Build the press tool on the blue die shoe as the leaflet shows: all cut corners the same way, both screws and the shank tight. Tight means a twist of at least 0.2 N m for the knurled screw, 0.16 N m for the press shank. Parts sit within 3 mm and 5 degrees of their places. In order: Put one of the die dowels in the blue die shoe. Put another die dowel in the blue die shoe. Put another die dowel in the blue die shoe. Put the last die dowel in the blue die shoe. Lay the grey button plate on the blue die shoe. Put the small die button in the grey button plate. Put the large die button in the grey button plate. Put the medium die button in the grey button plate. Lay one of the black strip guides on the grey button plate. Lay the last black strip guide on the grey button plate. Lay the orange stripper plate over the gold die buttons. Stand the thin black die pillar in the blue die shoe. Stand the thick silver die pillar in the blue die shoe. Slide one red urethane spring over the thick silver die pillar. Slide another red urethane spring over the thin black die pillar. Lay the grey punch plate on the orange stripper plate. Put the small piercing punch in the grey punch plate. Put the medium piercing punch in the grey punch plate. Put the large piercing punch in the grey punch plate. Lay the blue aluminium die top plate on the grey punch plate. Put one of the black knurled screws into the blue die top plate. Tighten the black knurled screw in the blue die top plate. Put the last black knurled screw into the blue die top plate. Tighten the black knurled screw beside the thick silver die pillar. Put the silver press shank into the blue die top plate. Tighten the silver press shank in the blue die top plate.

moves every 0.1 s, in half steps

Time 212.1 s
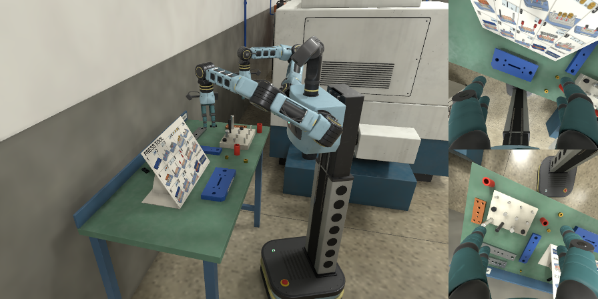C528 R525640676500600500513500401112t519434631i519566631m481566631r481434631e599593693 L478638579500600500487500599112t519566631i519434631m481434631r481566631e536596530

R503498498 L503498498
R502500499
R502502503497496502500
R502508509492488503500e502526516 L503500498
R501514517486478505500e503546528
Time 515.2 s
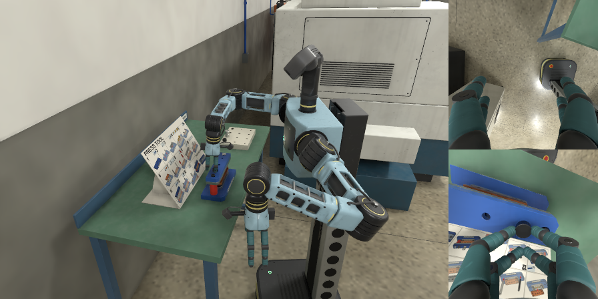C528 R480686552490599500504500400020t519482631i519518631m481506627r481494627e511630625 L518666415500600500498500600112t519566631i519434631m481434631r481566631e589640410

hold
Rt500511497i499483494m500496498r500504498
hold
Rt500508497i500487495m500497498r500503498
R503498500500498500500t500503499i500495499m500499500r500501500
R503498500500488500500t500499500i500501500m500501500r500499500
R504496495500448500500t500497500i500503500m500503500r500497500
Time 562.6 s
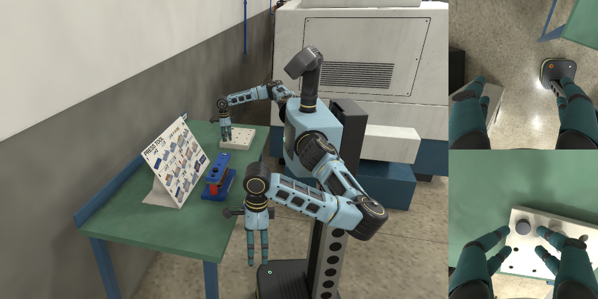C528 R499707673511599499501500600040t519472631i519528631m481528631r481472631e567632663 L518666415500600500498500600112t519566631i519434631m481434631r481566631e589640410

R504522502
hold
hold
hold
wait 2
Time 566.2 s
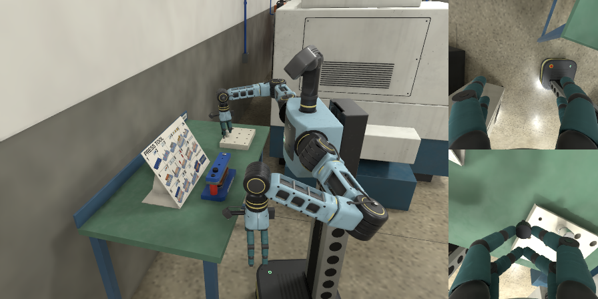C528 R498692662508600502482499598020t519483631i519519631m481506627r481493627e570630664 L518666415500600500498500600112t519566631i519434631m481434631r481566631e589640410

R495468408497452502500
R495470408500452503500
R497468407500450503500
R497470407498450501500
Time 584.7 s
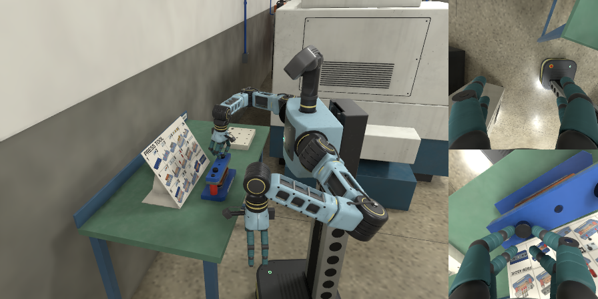C528 R489686585493600507432500426023t519481631i519520631m481516630r481484631e530636649 L518666415500600500498500600112t519566631i519434631m481434631r481566631e589641410

R509500506500552500500t500523489i500466482m500471483r500530483
R514498509498598501500i500468483m500477487r500524487
R520498510498632501500t500520491i500470484m500485491r500515491
R522498506500646500500t500519492i500471485m500486493r500514493
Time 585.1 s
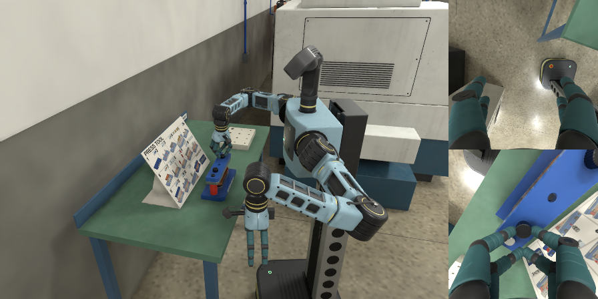C528 R491686587496600509407500463019t519483630i519518631m481505626r481495626e530637648 L518666415500600500498500600112t519566631i519434631m481434631r481566631e589641410

R524498502500648500500t500518492i500471486m500487493r500513493
R523498497500650500500i500472486r500512493
R522498493500650500500t500517493i500473487m500488494e498502497
R520498490500650500500r500512494e498500497
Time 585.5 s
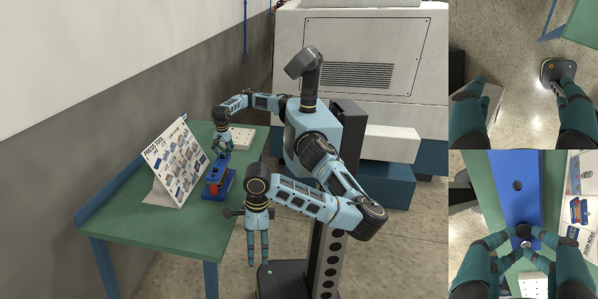C528 R495686586504600509411500546019t518483630i519518631m481506626r481495626e530638648 L518666415500600500498500600112t519566631i519434631m481434631r481566631e589641410

R516498485500650500500m500489494r500511494e499500498
R512498483500650500500e501502502
R508498481500650500500e502502503
R505498481498650501500t500516494i500474488e505504504
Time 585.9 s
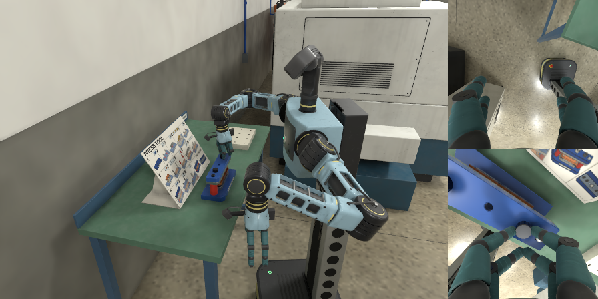C528 R497686583510599503478500597019t518483630i519518631m481506626r481495626e530638648 L518666415500600500498500600112t519566631i519434631m481434631r481566631e589640410

R500498480498650501500e505502504
R497498482498650501500e506498505
R491498484500650500500i500475488m500490495r500510495
R487498487500650500500t500516494
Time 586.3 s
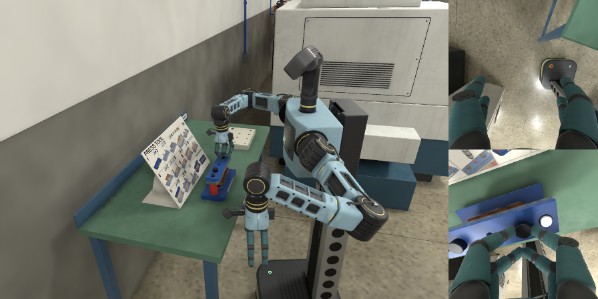C528 R496686580508600494560500580019t518482630i519518631m481506626r481495626e531638649 L518666415500600500498500600112t519566631i519434631m481434631r481566631e589641410

R484498489500650500500i500476489r500509495
R482498493500650500500m500491495
R482498499498650501500
R482498503500650500500
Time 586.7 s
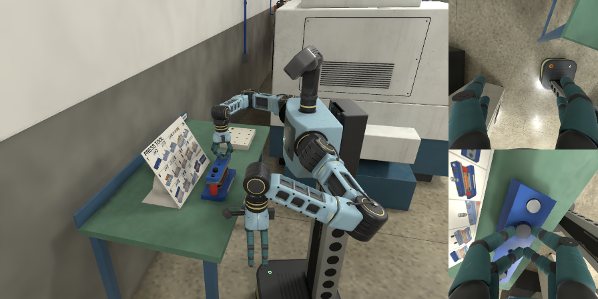C528 R493686578502600490599499517020t518482630i519518631m481506626r481494626e531639649 L518666415500600500498500600112t519566631i519434631m481434631r481566631e589641410

R483498508501650502500
R484498512500650500500
R487498515500650500500e499498498
R489498518498650501500e499496498
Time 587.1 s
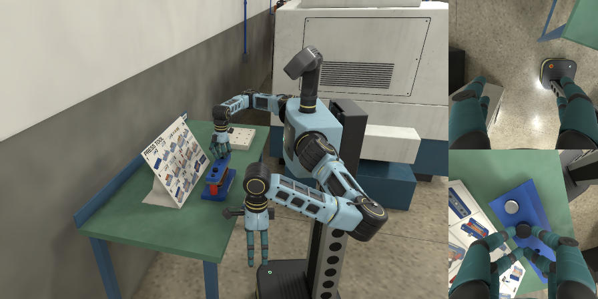C528 R489686579493600493569500428020t518482630i519518631m481506626r481494626e531639649 L518666415500600500498500600112t519566631i519434631m481434631r481566631e589641410

R493498520500650500500e496496498
R499498521501642502500e495498496
R501498514500602500500
R502498509t501515494
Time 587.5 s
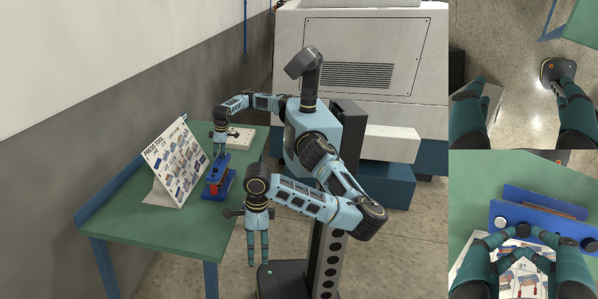C528 R488686582490600500503500400020t518482630i519518631m481506626r481494626e531639649 L518666415500600500498500600112t519566631i519434631m481434631r481566631e589641410

hold
R501498502500504500500
R503498500
hold
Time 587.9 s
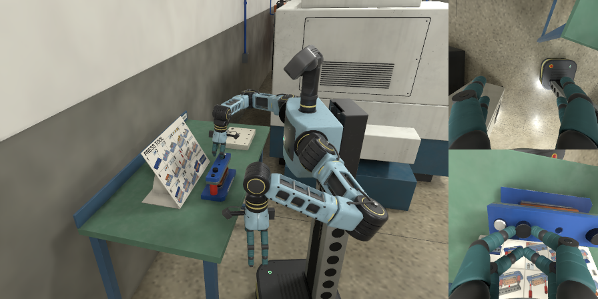C528 R488686583490600501488500401020t519482630i519518631m481506626r481494626e531639649 L518666415500600500498500600112t519566631i519434631m481434631r481566631e589640410

hold
R503496500500498500500t500508498i500487496m500495498r500505498
R504496499500488500500t500499500i500499500m500501500r500501500
R504494492500448500500t500498500i500502500m500502500r500498500
R505494486500402500500t500496500i500504500m500504500r500496500
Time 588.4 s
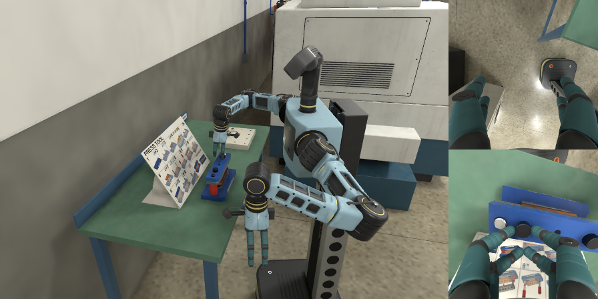C528 R488686582490600500503500400024t519480631i519520631m481508627r481493627e531639649 L518666415500600500498500600112t519566631i519434631m481434631r481566631e589640410

R508496484500368500500
R511498484500354500500
R513500485500352500500t500500499i500500499m500506502r500493502
R517500487500350500500t499500500i500500499m500509503r500491503
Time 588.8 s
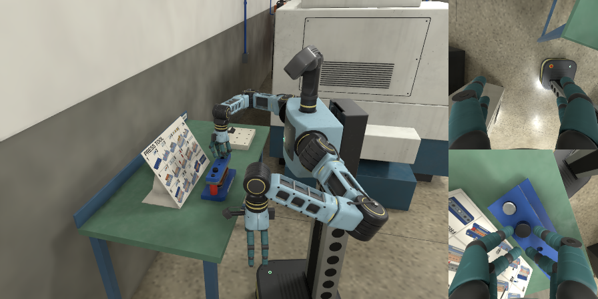C528 R490686579494600493576500435028t519478630i519522631m481512627r481488628e531639649 L518666415500600500498500600112t519566631i519434631m481434631r481566631e589640410

R521500491500350500500i500500499m500510503r500490503e499498498
R524498495500350500500t500499501i500501501m500508503r500492503e497492500
R524498502500350500500
R524498505500350500500i500500501m500503501r500497501
